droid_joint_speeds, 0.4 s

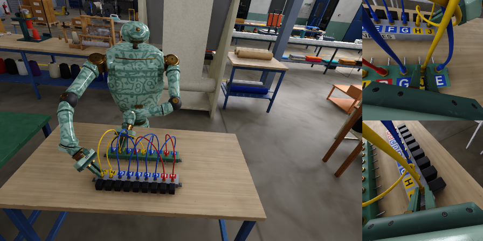R joints 63 34 -72 47 130 -57 -56, 631 -233 59, 35 61 -71, 87 -49 0, 11. L joints 60 2 -95 86 34 -74 93, 465 -132 58, 61 -35 -71, -49 -87 0, 11. Torso joints 407. Base. Camera 1362 -62 870, -79 25 -56, 25 96 9

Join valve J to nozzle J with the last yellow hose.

[0.00, 0.00, -0.01, 0.00, -0.01, 0.00, 0.01, 0.77, 0.00, 0.00, 0.00, -0.01, 0.02, 0.00, -0.01, 0.76, 0.001, 0.000, 0.000, 0.000]
